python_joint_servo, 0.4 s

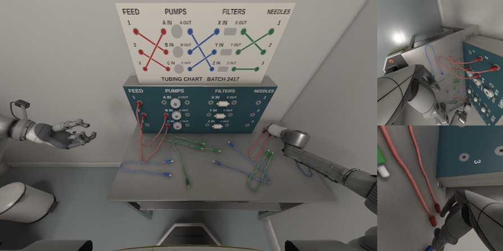R joints 23 63 -51 73 5 -10 14, 697 -574 27, 49 -51 -71, 73 68 1, 17, tips 16 27 122, 17 74 124, 7 47 80, -11 44 72. L joints 0 53 27 106 -73 97 -57, 446 358 340, 30 -95 0, 0 0 100, 17, tips 16 -28 122, 17 -74 123, 7 -47 80, -11 -44 71. Torso joints 785. Base. Head 0 46. Camera 135 0 685, 69 0 -72, 0 -100 0
right.servo_j([0.405, 1.094, -0.885, 1.276, 0.088, -0.177, 0.249])
right.gripper.move(0.017)
right.move_thumb(0.016, 0.027, 0.122)
right.move_index(0.017, 0.074, 0.124)
right.move_middle(0.007, 0.047, 0.080)
right.move_ring(-0.011, 0.044, 0.072)
left.servo_j([-0.001, 0.917, 0.463, 1.858, -1.279, 1.697, -0.990])
left.gripper.move(0.017)
left.move_thumb(0.016, -0.028, 0.122)
left.move_index(0.017, -0.074, 0.123)
left.move_middle(0.007, -0.047, 0.080)
left.move_ring(-0.011, -0.044, 0.071)
torso.move(0.785)
base.move(0.000, 0.000, 0.000)
head.move(0.001, 0.802)

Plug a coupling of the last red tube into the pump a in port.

right.servo_j([0.364, 1.054, -0.836, 1.225, 0.052, -0.144, 0.231])
left.move_thumb(0.016, -0.027, 0.122)
left.move_middle(0.007, -0.048, 0.080)
